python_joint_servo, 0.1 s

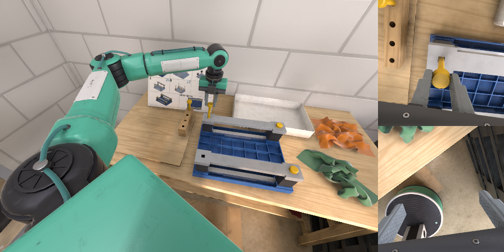R joints 91 64 -82 105 -87 99 -138, 549 -372 1045, 0 0 -100, 0 -100 0, 110. L joints 89 54 -86 97 90 -94 68, 602 321 1002, 0 0 -100, 42 -91 0, 26. Torso joints 626. Base. Head 39 46. Camera 111 50 1420, 54 44 -72, 63 -78 0
right.servo_j([1.590, 1.111, -1.423, 1.836, -1.518, 1.729, -2.412])
right.gripper.move(0.110)
left.servo_j([1.559, 0.938, -1.496, 1.696, 1.577, -1.639, 1.194])
left.gripper.move(0.026)
torso.move(0.626)
base.move(0.000, 0.000, 0.000)
head.move(0.681, 0.800)

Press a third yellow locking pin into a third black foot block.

left.servo_j([1.508, 0.940, -1.507, 1.701, 1.540, -1.589, 1.195])
left.gripper.move(0.000)
